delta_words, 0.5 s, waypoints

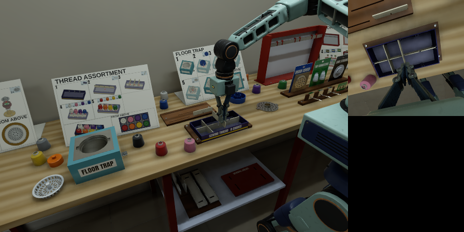R 168 464 718, 0 100 0, 94 0 35, 1. Base. Camera 1339, -4 52 85, 100 8 0

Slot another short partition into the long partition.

R down 13 away 1 tipaway 0 close 1 B500500500
